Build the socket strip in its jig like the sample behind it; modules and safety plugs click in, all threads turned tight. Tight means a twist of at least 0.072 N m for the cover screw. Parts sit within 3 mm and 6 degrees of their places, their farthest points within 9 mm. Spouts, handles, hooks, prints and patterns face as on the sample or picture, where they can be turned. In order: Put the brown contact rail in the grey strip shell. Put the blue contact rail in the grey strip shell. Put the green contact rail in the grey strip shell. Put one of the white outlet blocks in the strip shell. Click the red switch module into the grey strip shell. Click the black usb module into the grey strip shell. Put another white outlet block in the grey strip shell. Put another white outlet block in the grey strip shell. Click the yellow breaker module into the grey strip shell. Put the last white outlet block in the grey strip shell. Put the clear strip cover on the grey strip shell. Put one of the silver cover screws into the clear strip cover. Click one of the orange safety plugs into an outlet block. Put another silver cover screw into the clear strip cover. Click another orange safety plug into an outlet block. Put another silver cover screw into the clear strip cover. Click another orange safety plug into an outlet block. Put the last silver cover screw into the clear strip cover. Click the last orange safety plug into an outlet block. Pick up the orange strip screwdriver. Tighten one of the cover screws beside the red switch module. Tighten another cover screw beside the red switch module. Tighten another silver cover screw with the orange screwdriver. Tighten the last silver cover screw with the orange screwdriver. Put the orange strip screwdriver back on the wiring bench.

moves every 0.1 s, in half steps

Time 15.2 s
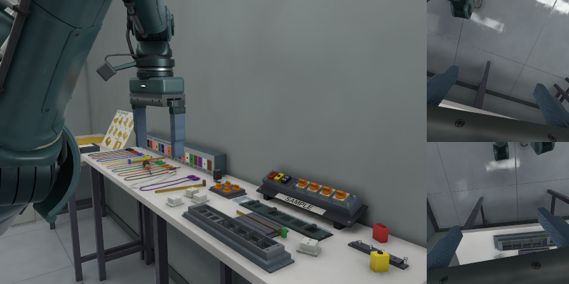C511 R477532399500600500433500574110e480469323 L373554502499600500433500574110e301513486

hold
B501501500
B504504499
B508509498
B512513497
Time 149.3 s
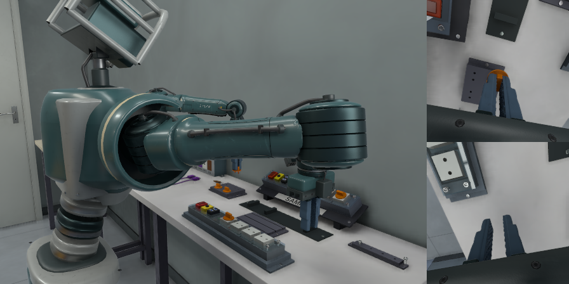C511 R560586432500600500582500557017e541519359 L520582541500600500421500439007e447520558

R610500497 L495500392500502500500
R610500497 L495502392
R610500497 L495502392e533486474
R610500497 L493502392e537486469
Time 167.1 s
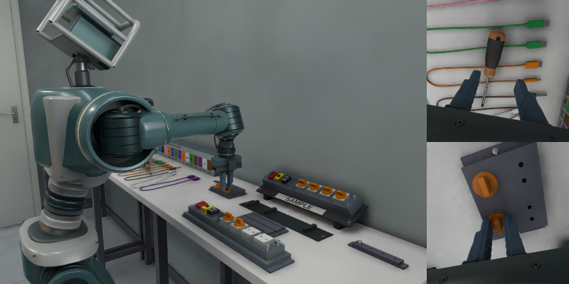C511 R513604554500600500586500551018e510529481 L415586657500600500595500532050e368524600

hold
hold
hold
R500498500500500500482
hold
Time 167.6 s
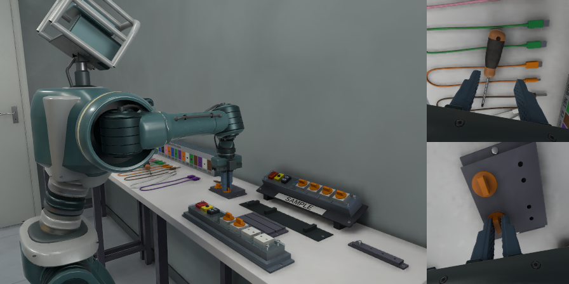C511 R513604554500600500586500551008e510529481 L415586657500600500595500532050e368524600

hold
hold
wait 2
R500486500
R500466498
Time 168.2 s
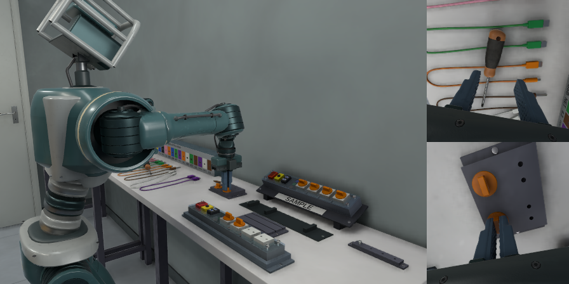C511 R513603554500600500586500551007e510528481 L415586657500600500595500532050e368524600

R501440490
R503424475
R508420453
R510430432498498502500
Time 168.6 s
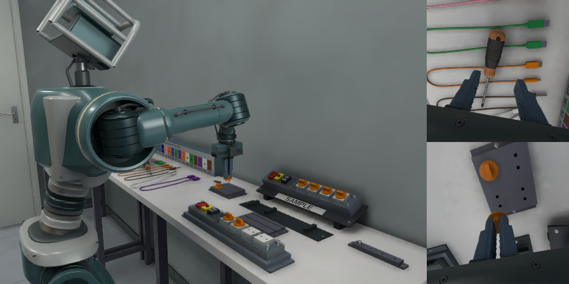C511 R514589549501600501586499551007e515519475 L415586657500600500595500532050e368524600

R514454412
R516478399498498500500
R517494391498498500500e534476401
R517500391
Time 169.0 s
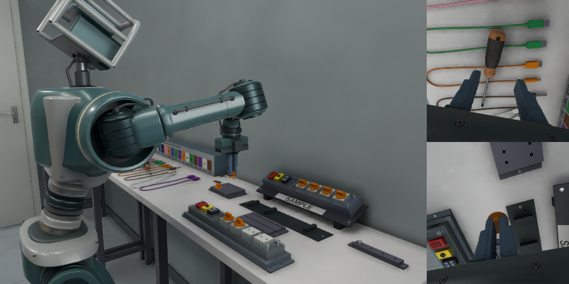C511 R517582528501600500585499553007e523512455 L415586657500600500595500532050e368524600

R517502391500498502500
R517502391500496500500
R517500391
R517500391498498500500
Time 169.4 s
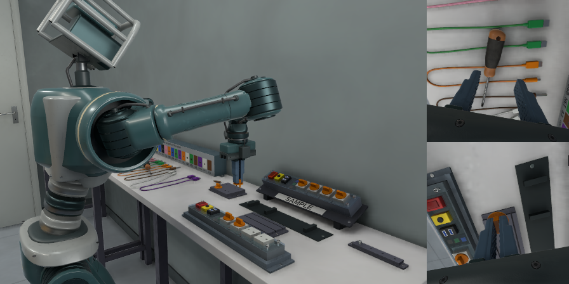C511 R521582506501600501584499554007e527511432 L415586657500600500595500532050e368524600

R517502393498498502500
R519502393e483504395
R517500393498498500500
R517498393
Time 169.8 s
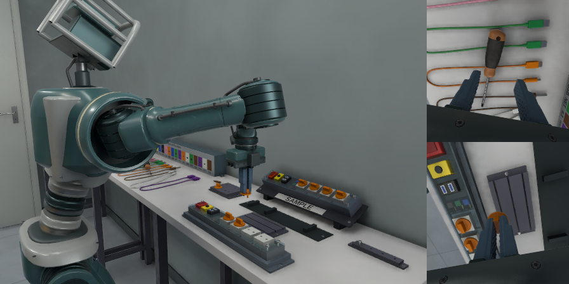C511 R525582483500600500583500555007e524513409 L415586657500600500595500532050e368524600

R517500393498498500500
R517502393500496500500
R517502393
R518504395498498500500
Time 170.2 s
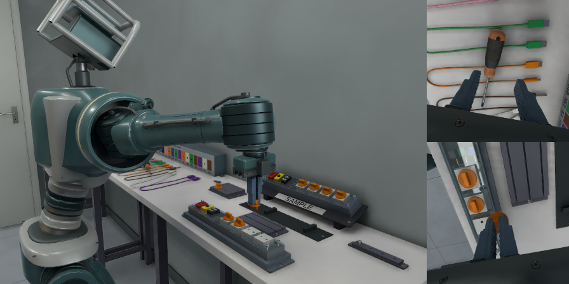C511 R529582460500600501582499557007e515520386 L415586657500600500595500532050e368524600

R517516403
R514530420
R508536447
R505534473
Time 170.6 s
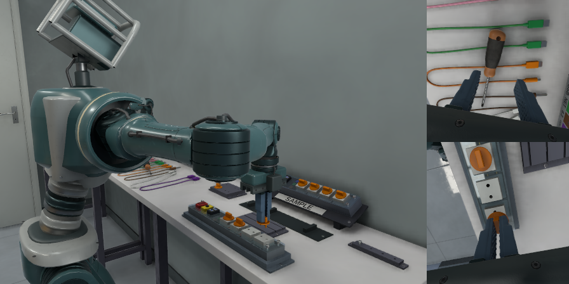C511 R532588443500600500582500558007e504527374 L415586657500600500595500532050e368524600

R503520492
R502508498
hold
hold
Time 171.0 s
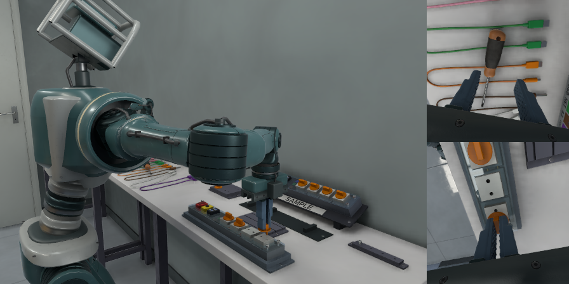C511 R532590442500600500582500558007e504528373 L415586657500600500595500532050e368524600

R498510500
R498520498
R500524498502502500500
R500522498
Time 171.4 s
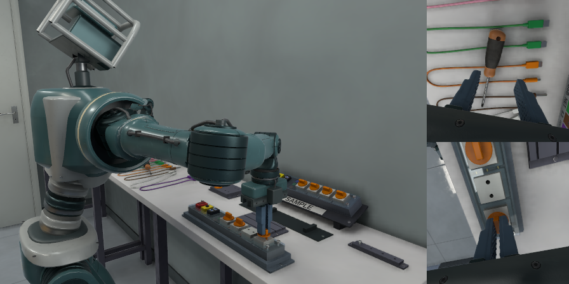C511 R532594441500600500582500557007e503528373 L415586657500600500595500532050e368524600

R500522498500500500500
R500520500
R500524500
R500532500
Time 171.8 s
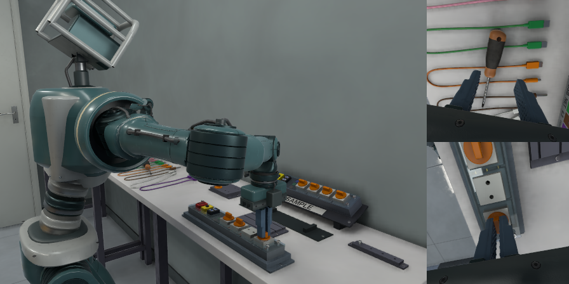C511 R532596441501600500582499557007e504528373 L415586657500600500595500532050e368524600

hold
R500528500
R500516500
R500506500
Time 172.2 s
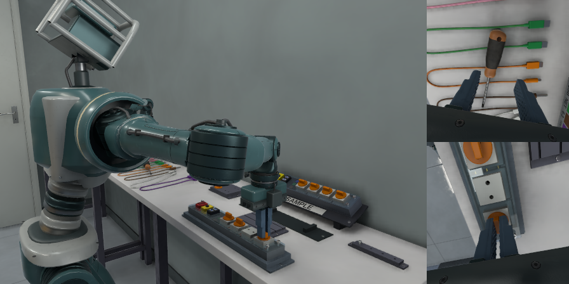C511 R532596441500600500582500557007e504528373 L415586657500600500595500532050e368524600

R500502500
hold
hold
hold
R500502500500500500510
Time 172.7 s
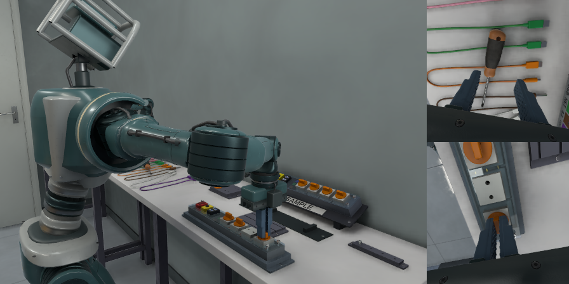C511 R532596441500600500582500557007e504528373 L415586657500600500595500532050e368524600

hold
hold
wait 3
R500498500
R500486500
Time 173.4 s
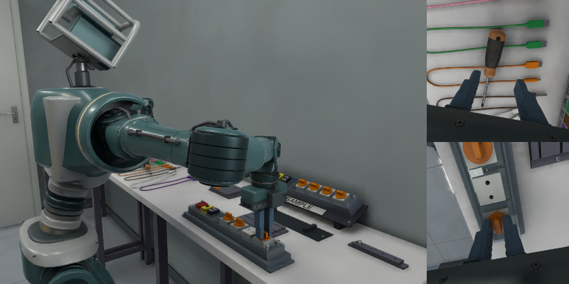C511 R532596441500600500582500557017e504528373 L415586657500600500595500532050e368524600

R502472500
R512460503
R527456505
R559468509e523480523
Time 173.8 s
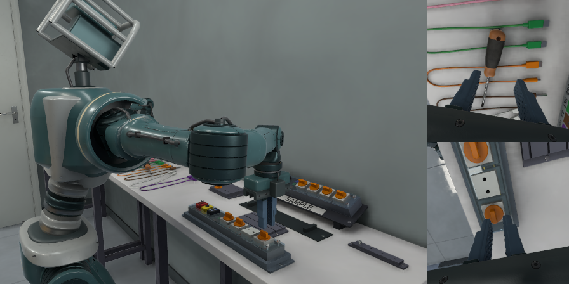C511 R534588442500600500582500557017e504527373 L415586657500600500595500532050e368524600

R588484512e537470538
R602494514
R605498516
R603500516
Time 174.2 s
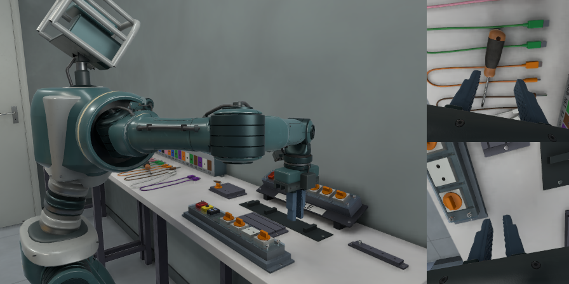C511 R554586445500600500582500557017e513522383 L415586657500600500595500532050e368524600

R603500516
R604502514500498500500
R604504514e542490580
R605510516
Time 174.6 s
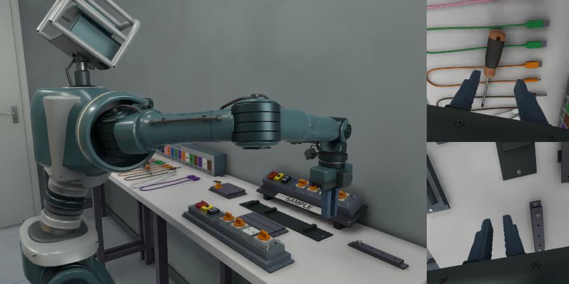C511 R576586448499600500582501558017e522519398 L415586657500600500595500532050e368524600

R598518514
R580540512
R561558509
R537558504
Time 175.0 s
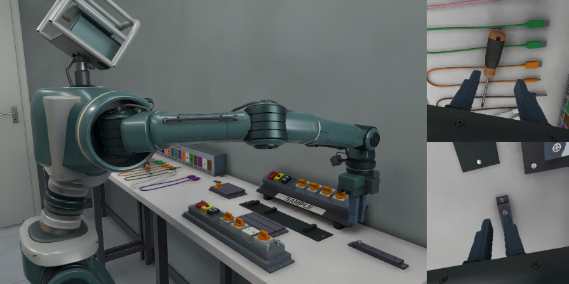C511 R593593451499600500582500558017e528524417 L415586657500600500595500532050e368524600

R520542502
R508522501
hold
hold
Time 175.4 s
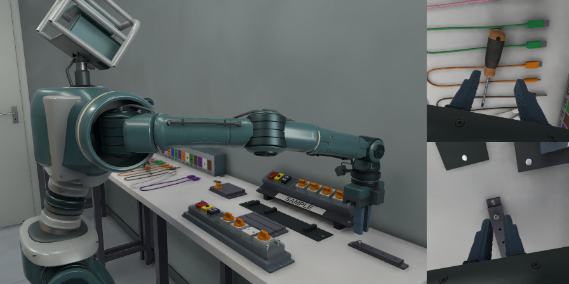C511 R596599451500600500582500558017e529528422 L415586657500600500595500532050e368524600

hold
R498516496
R497532494500502500500
R498538496
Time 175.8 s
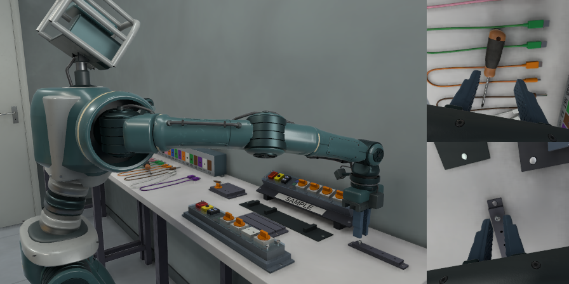C511 R596602450500600500582500557017e529530422 L415586657500600500595500532050e368524600

R500530500
R500518500
hold
hold
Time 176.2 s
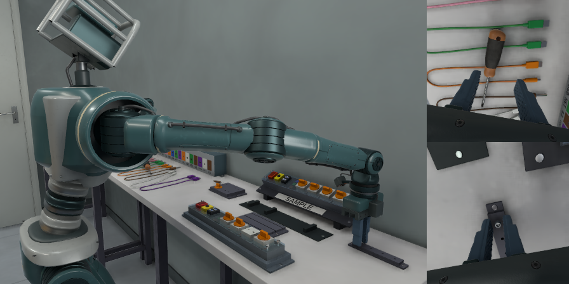C511 R596606450500600500582500557017e529532422 L415586657500600500595500532050e368524600

hold
R500500500500500500483
hold
hold
hold
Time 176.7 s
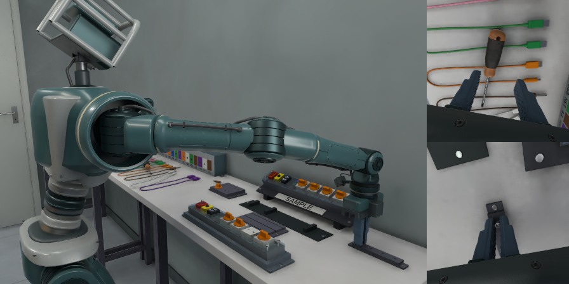C511 R596606450500600500582500557008e529532422 L415586657500600500595500532050e368524600

hold
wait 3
R498484500
R496464502
R489438505
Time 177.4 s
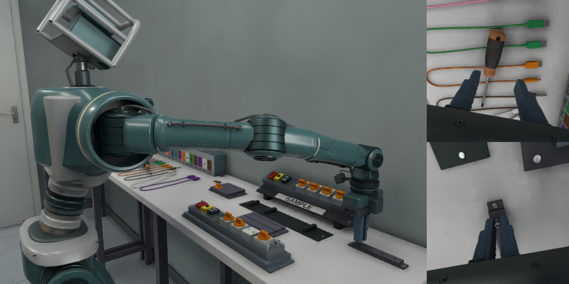C511 R595603450500600500582500557008e528530421 L415586657500600500595500532050e368524600

R479422509
R460418517
R437426528e484448450
R418452536
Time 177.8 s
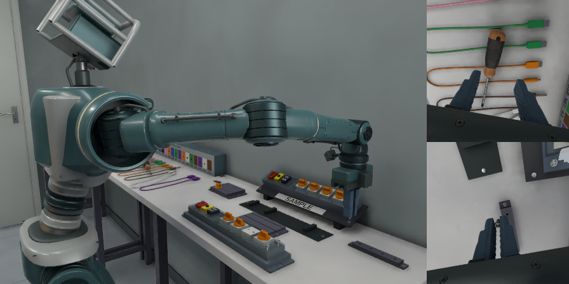C511 R587587454500600500582500557008e526520412 L415586657500600500595500532050e368524600

R407478544
R403496546
R403500546
R403502546
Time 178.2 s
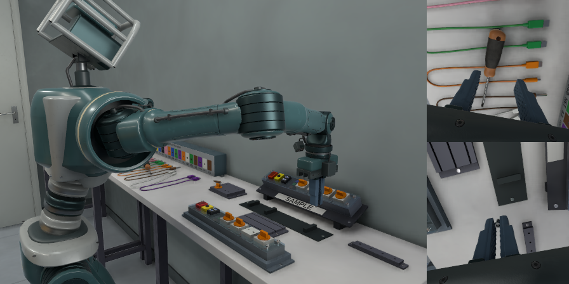C511 R567584463500600500582500557008e523517404 L415586657500600500595500532050e368524600

R401502548
R401500548e498488500
R401500546e501486510
R401502546e504488516
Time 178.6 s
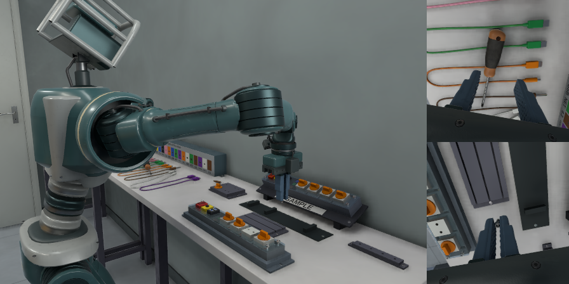C511 R546584473500600500582500557008e523514403 L415586657500600500595500532050e368524600

R403502546e507490523
R403500546e508486531
R403500546
R401500546
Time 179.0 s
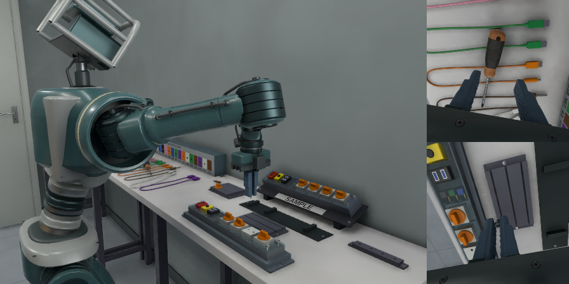C511 R525584483500600500582500557008e524512410 L415586657500600500595500532050e368524600

R403500546
R403500546
R403502544e505478576
R403504546e502480584
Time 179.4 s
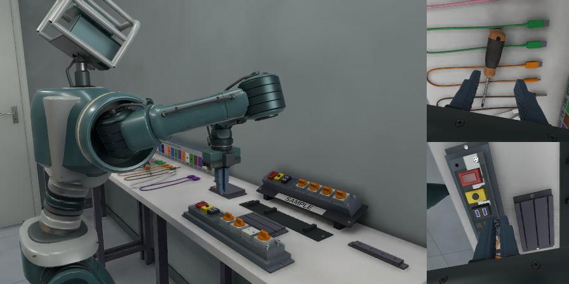C511 R504584492500600500582500557008e526508424 L415586657500600500595500532050e368524600

R405510546
R418528538
R437546530
R460548519
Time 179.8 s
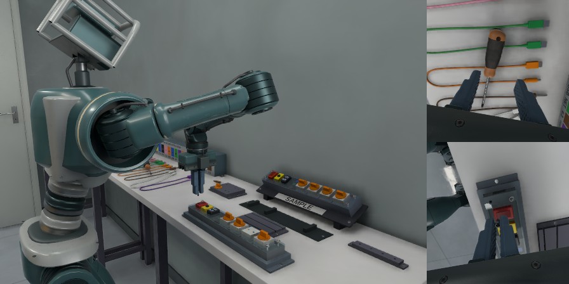C511 R487589500500600500582500557008e526509441 L415586657500600500595500532050e368524600

R479538511
R492520503
R498508500
hold
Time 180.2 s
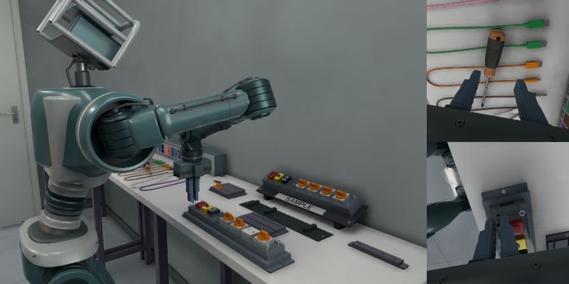C511 R484595502500600500582500557008e526512446 L415586657500600500595500532050e368524600

hold
hold
R500504502
R500508504498500502500
R500510504
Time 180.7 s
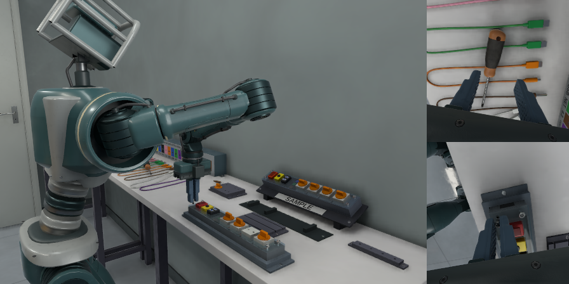C511 R484596502499600500582501557008e526512446 L415586657500600500595500532050e368524600

R500510502
R498508500
R498506500
R500506500
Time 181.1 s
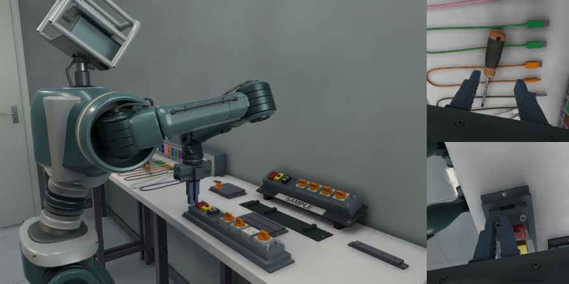C511 R484597502499600499582501557008e526514447 L415586657500600500595500532050e368524600

R500506500
R500508500
R500508500
R500506500
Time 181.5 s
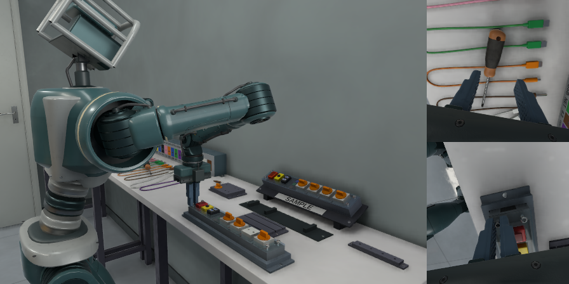C511 R484599502499600499582501557008e526514447 L415586657500600500595500532050e368524600

R500500500
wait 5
R500500500500500500510
hold
hold
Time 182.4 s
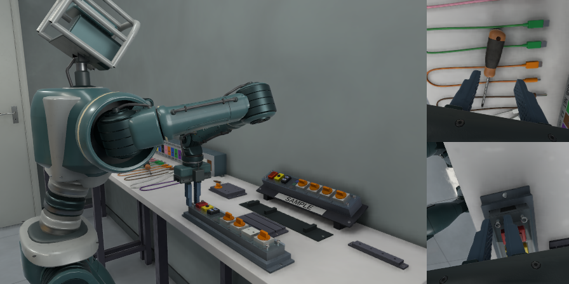C511 R484599502499600499582501557018e526514447 L415586657500600500595500532050e368524600

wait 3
R500496500
R500484500
R502468502
R505452509
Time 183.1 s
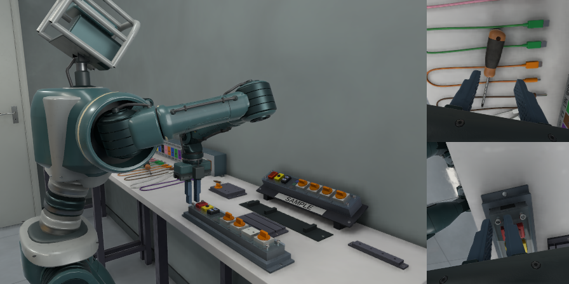C511 R484595502499600499582501557018e526513446 L415586657500600500595500532050e368524600

R509448525
R519458558
R528474585
R534490597
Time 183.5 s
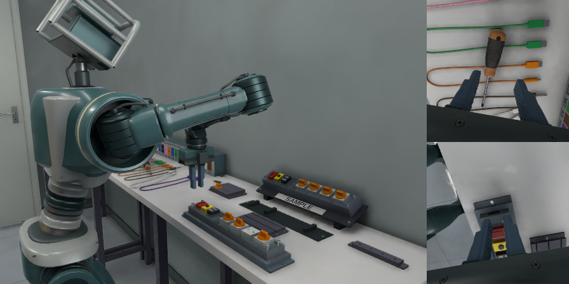C511 R488586513499600499582502557018e524510451 L415586657500600500595500532050e368524600

R534498599502500498500
R534500601
R534500601
R535500603
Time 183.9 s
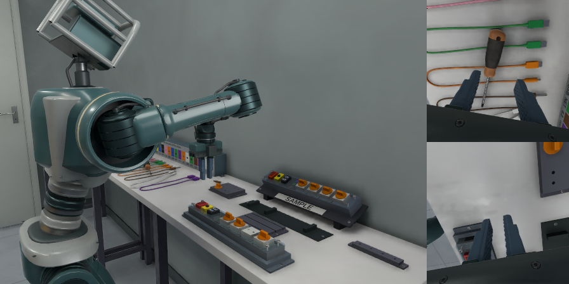C511 R495586534499600500582501557018e519513466 L415586657500600500595500532050e368524600

R534502601
R534504601
R534512597502500498500
R528530583
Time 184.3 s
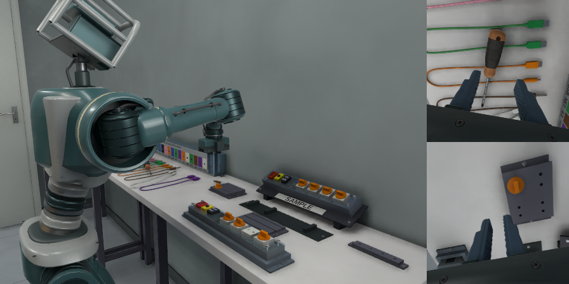C511 R502587555499600499582501557018e509520482 L415586657500600500595500532050e368524600

R522544566
R515544539
R508532519
R505518507
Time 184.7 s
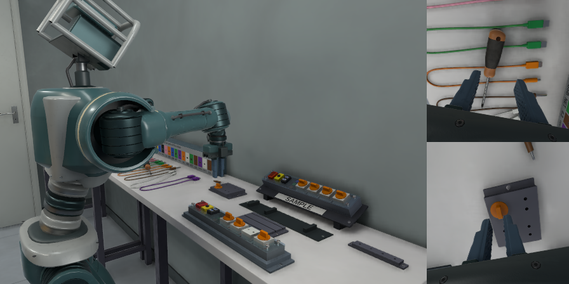C511 R505595564499600500582501557018e500528491 L415586657500600500595500532050e368524600

hold
hold
hold
R500518500
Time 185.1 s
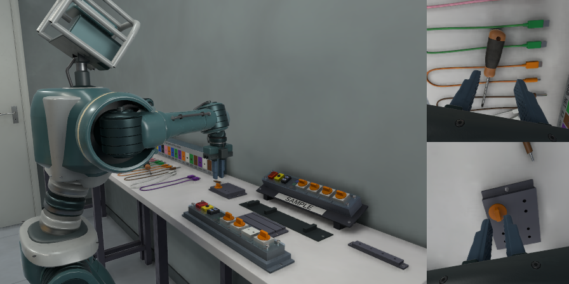C511 R505596565500600500582500557018e500528491 L415586657500600500595500532050e368524600

R500536500500502500500
R500542500
R500536500
R500520500
